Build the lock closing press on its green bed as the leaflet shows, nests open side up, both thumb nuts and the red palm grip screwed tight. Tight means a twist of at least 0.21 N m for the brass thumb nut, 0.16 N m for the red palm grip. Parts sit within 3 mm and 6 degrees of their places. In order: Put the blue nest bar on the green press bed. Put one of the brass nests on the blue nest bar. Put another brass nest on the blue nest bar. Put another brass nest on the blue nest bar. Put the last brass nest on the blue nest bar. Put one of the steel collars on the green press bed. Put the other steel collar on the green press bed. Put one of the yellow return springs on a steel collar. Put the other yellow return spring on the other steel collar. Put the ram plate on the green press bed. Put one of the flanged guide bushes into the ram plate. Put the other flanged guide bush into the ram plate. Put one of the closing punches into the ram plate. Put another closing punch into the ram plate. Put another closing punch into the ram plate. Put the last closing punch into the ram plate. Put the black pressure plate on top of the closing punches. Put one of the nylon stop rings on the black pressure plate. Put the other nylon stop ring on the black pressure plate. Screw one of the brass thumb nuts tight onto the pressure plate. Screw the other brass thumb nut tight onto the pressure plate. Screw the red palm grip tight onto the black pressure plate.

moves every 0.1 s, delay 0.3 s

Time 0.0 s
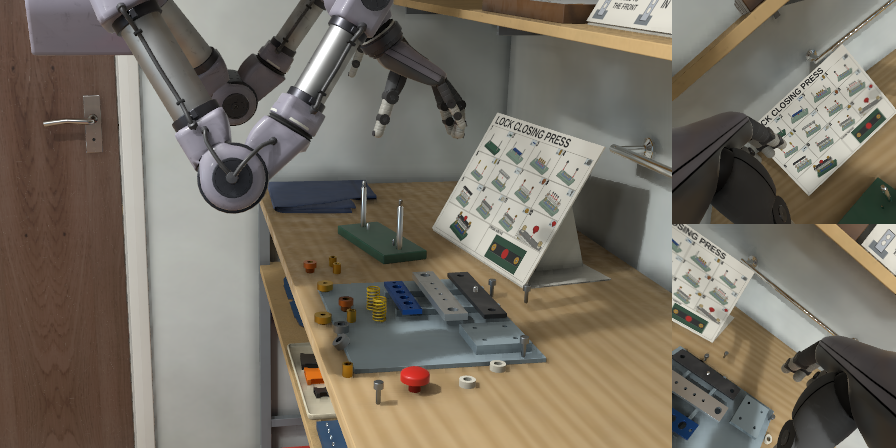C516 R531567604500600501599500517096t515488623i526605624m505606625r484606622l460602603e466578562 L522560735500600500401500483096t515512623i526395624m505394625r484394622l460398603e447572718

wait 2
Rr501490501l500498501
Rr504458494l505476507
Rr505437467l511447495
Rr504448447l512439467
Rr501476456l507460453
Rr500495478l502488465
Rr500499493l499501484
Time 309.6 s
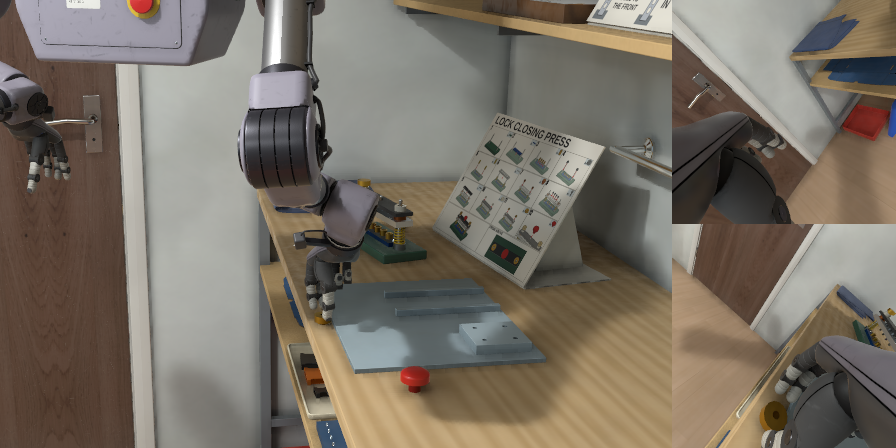C516 R495647621500600500471500596038t515520624i523574625m505574626r489540566l473538559e484561530 L360610692500600500479500402096t515512623i526395624m505394625r484394622l460398603e322568594

Rt500505500i500495500m500494500
Ri499495500m500494500
Rt500501500i500499500m500499500
Rt501507498i500497499m500497498r500500499
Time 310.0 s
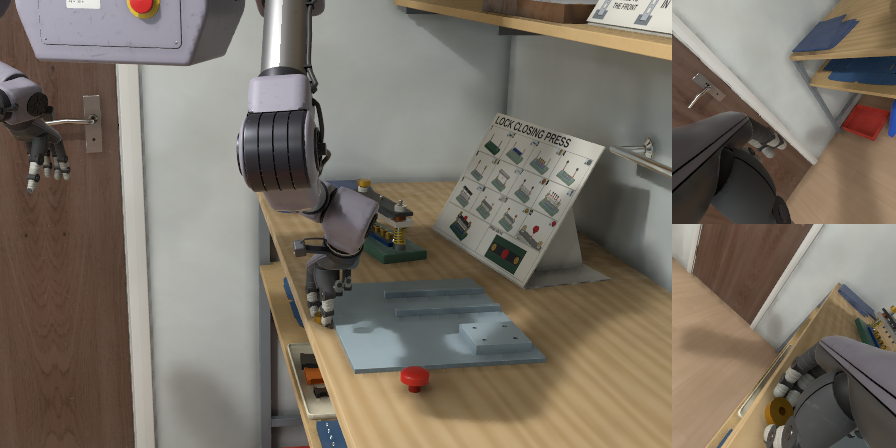C516 R495649621500600500471500596026t515526625i522568625m505567626r489540566l473538559e483562531 L360610692500600500479500402096t515512623i526395624m505394625r484394622l460398603e322568594

Rt502514496i500494498m500494497r500500497l500500498
Rt502519494i499492497m500491496
Rr500500497l500500497
R500498500t501517495i499491497m500490496r500500497
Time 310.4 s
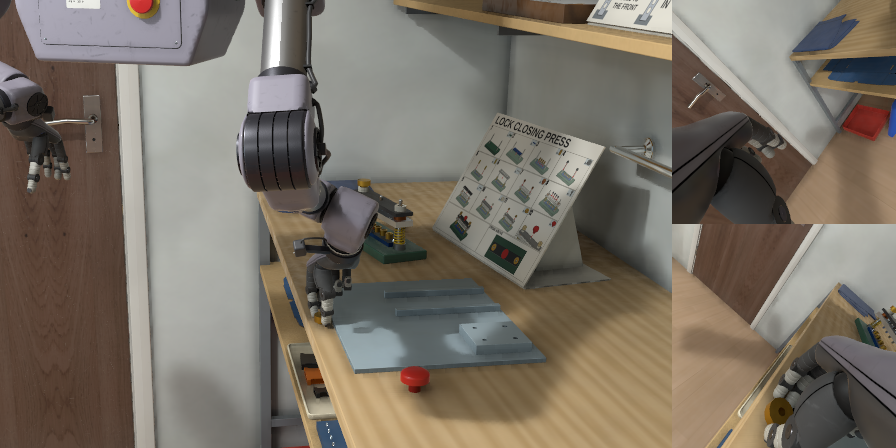C516 R495649621500600500471500596024t515527625i522566626m505566626r489540565l473538559e483562531 L360610692500600500479500402096t515512623i526395624m505394625r484394622l460398603e322568594

R500488500l500500498
R501477503499499499500i499491498r500500497l500500498
R507470516500494499500
R512468530500489500500r500501497l500501498
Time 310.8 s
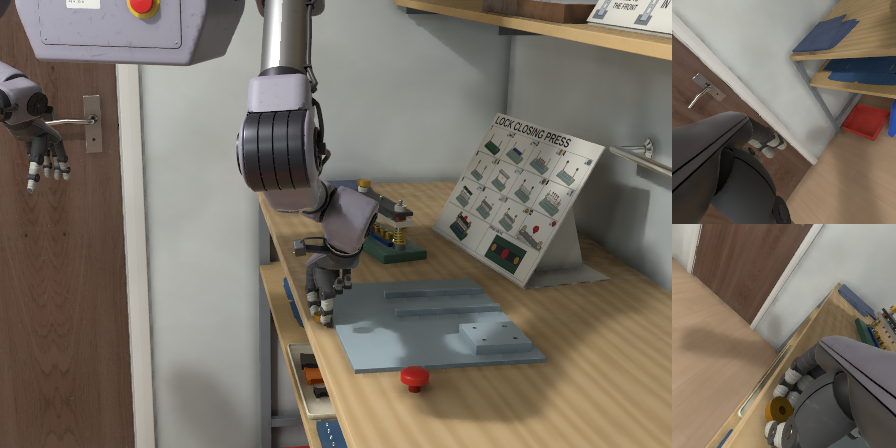C516 R495648621500600500471500596022t515529624i522566625m505565625r489540561l473538556e483562531 L360610692500600500479500402096t515512623i526395624m505394625r484394622l460398603e322568594

R517471540500486501500
R518476544500484501500r500501498l500501498
R518479545500484500500
R518481545500484500500r500501499l500501498
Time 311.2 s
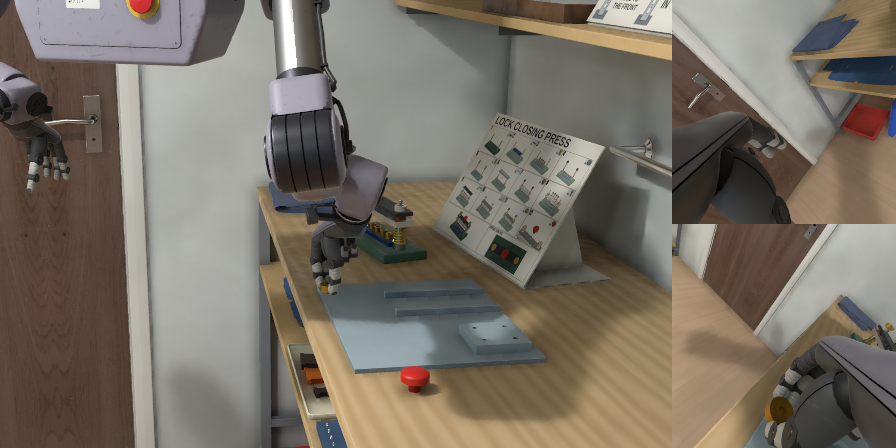C516 R499636629500600499461501592022t515529624i522566625m505565625r488541558l473538554e491562531 L360610692500600500479500402096t515512623i526395624m505394625r484394622l460398603e322568594

R518483545500483500500
R519483547500483500500
R519484548500483501500
R518485546500483501500
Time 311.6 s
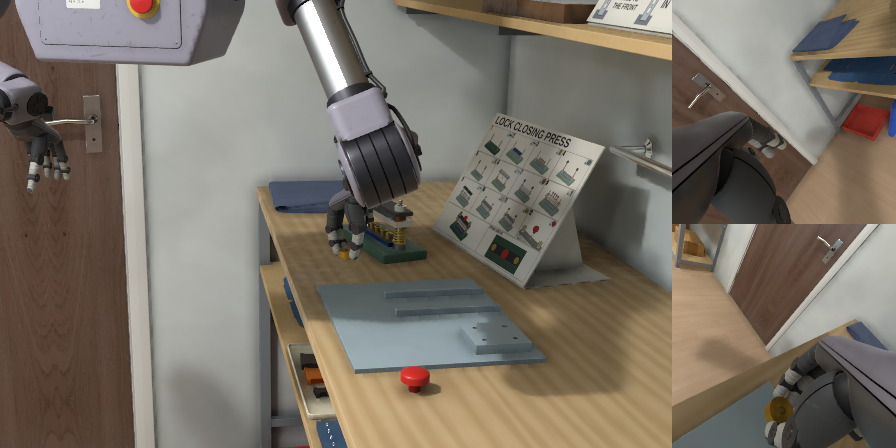C516 R506627648500600499440501580022t515529624i522566625m505565625r488542557l472539552e515570548 L360610692500600500479500402096t515512623i526395624m505394625r484394622l460398603e322569594

R519486547500483500500
R519487548500483500500
R518488548500483500500
R518488548500483500500r500501499l500501499
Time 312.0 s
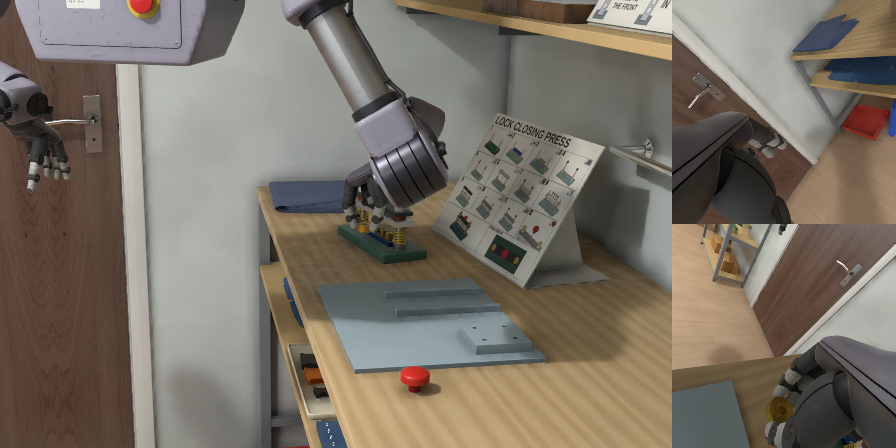C516 R515621668500600499421501562022t515529624i522566625m505565625r488542557l472539551e526576572 L360610692500600500479500402096t515512623i526395624m505394625r484394622l460398603e322569594

R518490548500483500500
R519492548500483500500
R519494548500483500500
R519497547500483499500
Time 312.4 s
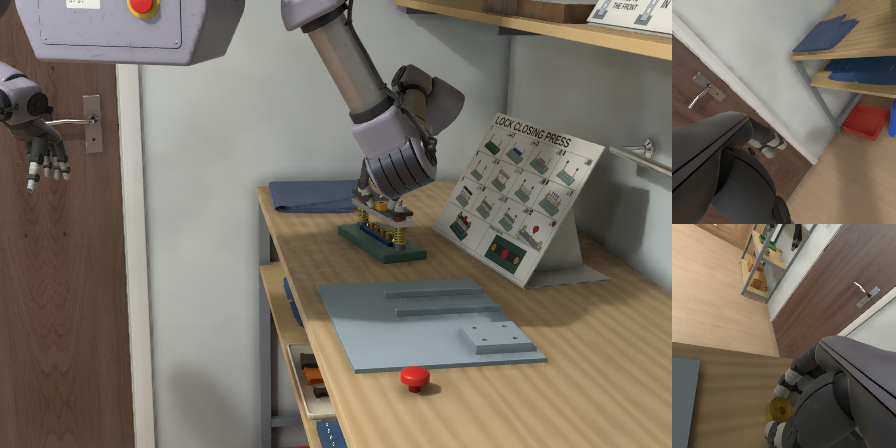C516 R523616688500600499408500540022t515529624i522566625m505565625r488543556l472540551e525580601 L360610692500600500479500402096t515512623i526395624m505394625r484394622l460398603e322569594

R514504538500486499500
R509509525500491499500
R505508511500496499500
hold
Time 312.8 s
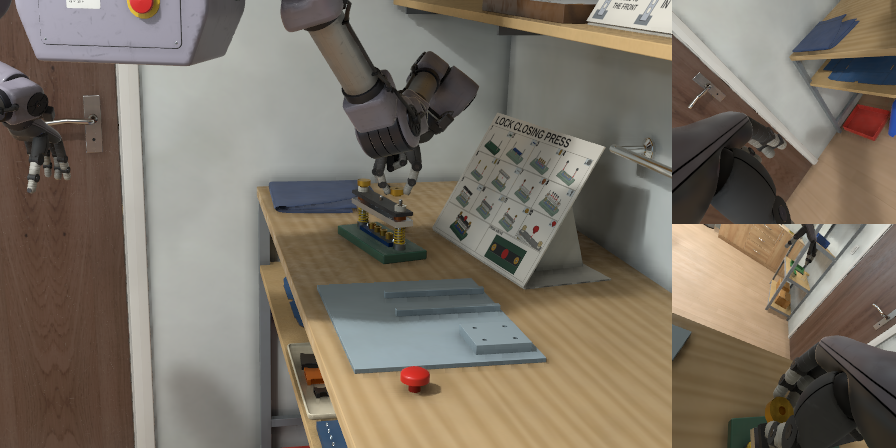C516 R532614708499600499401499516022t515529624i522566625m505565625r488543556l472540550e521572633 L360610693500600500479500402096t515512623i526395624m505394625r484394622l460398603e322569594

hold
hold
R500501500501500499500
hold
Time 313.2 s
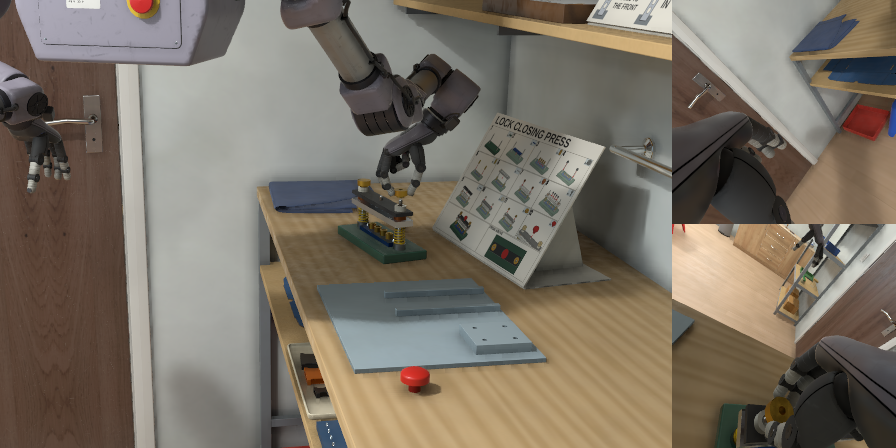C516 R533616713499600499400499510022t515529624i522566625m505565625r488543556l472540550e520565645 L360610692500600500479500402096t515512623i526395624m505394625r484394622l460398603e322569594

R500502500
R501504501
R500505501
R500506500t500516496
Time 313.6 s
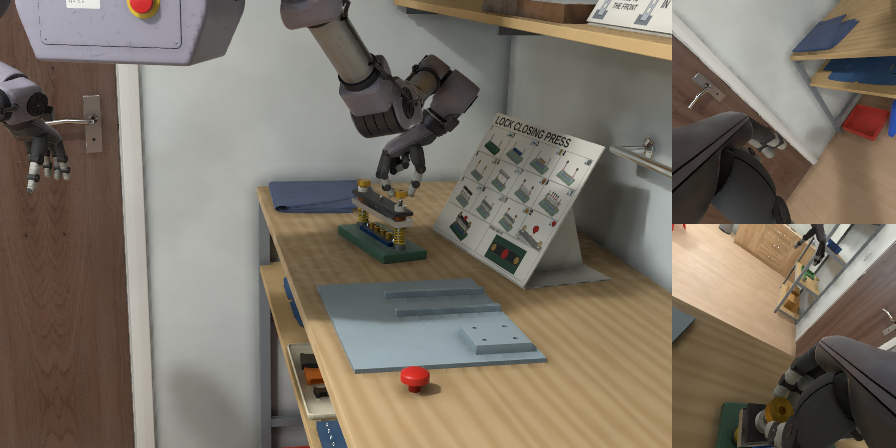C516 R533617712500600500400500510022t515529624i522566625m505565625r488543556l472540550e519565644 L360610692500600500479500402096t515512623i526395624m505394625r484394622l460398603e322568594

R500506499
R500505500
hold
R500502500
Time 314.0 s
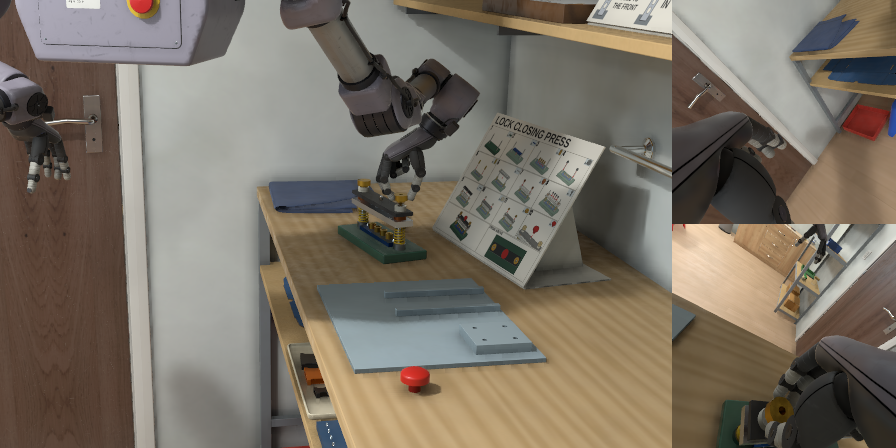C516 R533619713500600500400500510022t514528624i522566625m505565625r488543556l472540550e519565645 L360610692500600500479500402096t515512623i526395624m505394625r484394622l460398603e322568594

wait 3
R500502501500504500500
R500502501500521499500
R500502500500540499500
R500502500500549500500t501517495m500492498
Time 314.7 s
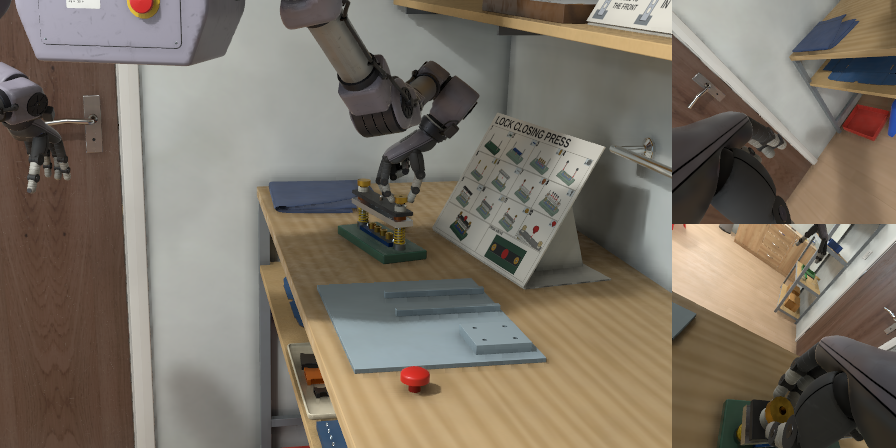C516 R533620713500600500400500510022t514528624i522566625m505565625r488543556l472540550e519565645 L360610692500600500479500402096t515512623i526395624m505394625r484394622l460398603e322568594

R500502500501551500500
R500502500501552499500
R500502500501551499500
R500502500501551500500
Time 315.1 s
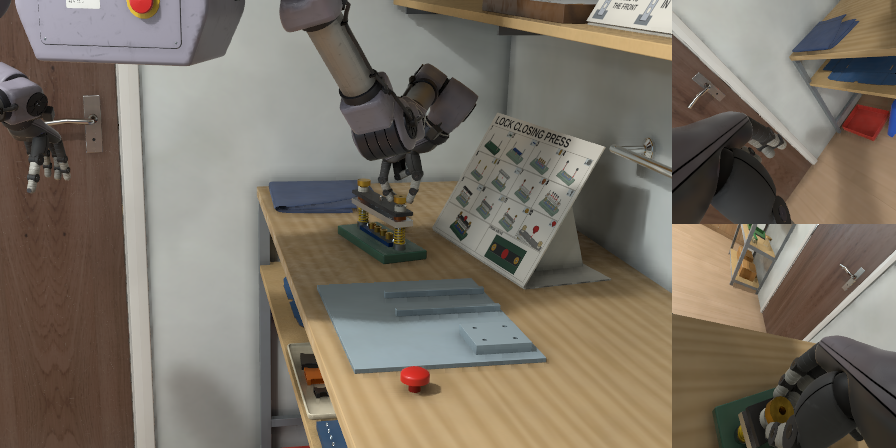C516 R533620713501600499416501554022t514528624i522566625m505565625r488543556l472540550e520574631 L360610692500600500479500402096t515512623i526395624m505394625r484394622l460398603e322568594

R500503500501552500500
R500503500500552499500
R499502500500551499500
R500502500500552498500
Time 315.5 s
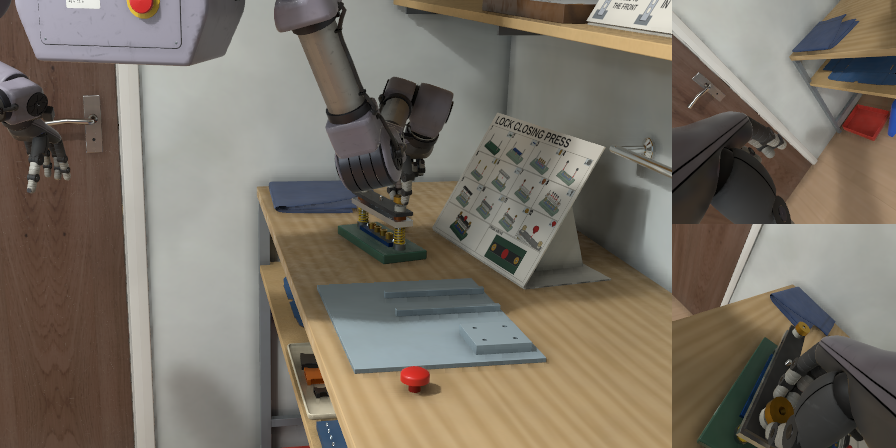C516 R533620713500600499475501597022t514528624i522566625m505565625r488543556l472540550e512583616 L360610692500600500479500402096t515512623i526395624m505394625r484394622l460398603e322568594

R500503500500552498500
R500502500500552499500
R500502500499552499500
R500502500499551499500t503518495m500492497
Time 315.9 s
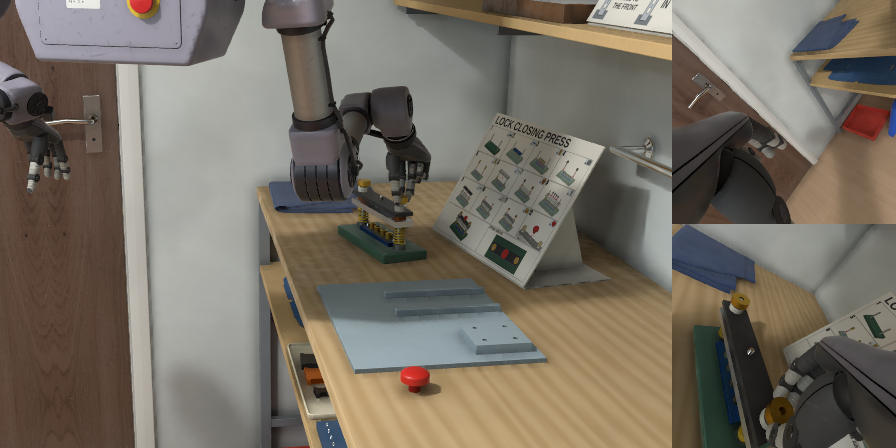C516 R533620713499600500548500588022t513528624i522565625m505565625r488543556l472540550e493587617 L360610692500600500479500402096t515512623i526395624m505394625r484394622l460398603e322569594

R499502501499552499500
R500502500500551499500
R500502500500551499500
R500502500499551499500
